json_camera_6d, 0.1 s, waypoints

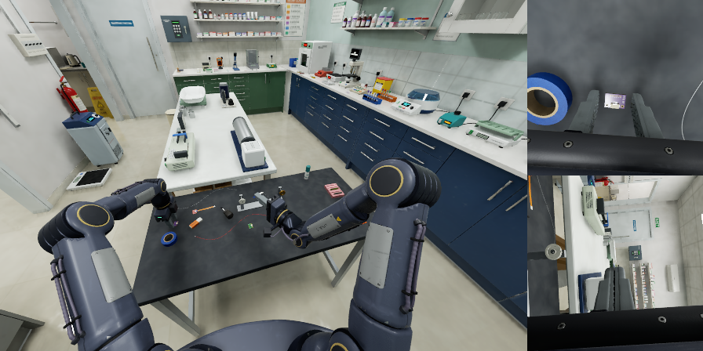R -22 83 690, -67 -48 57, 0 -76 -64, 0. L -430 218 832, 0 77 64, -8 -63 77, 38. Base. Camera 1540, 0 -77 -64
{"right": {"position": [-0.022, 0.083, 0.690], "rotation": [-0.741, 0.433, -0.513, -0.001, -0.765, -0.644], "gripper": 0.000}, "left": {"position": [-0.430, 0.218, 0.832], "rotation": [-0.996, 0.057, -0.061, -0.083, -0.634, 0.769], "gripper": 0.038}, "base": [0.000, 0.000, 0.000]}

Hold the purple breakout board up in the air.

{"right": {"position": [-0.022, 0.083, 0.690], "rotation": [-0.741, 0.439, -0.508, -0.011, -0.764, -0.645], "gripper": 0.000}, "left": {"position": [-0.430, 0.226, 0.838], "rotation": [-0.997, 0.050, -0.067, -0.083, -0.637, 0.767], "gripper": 0.000}, "base": [0.000, 0.000, 0.000]}
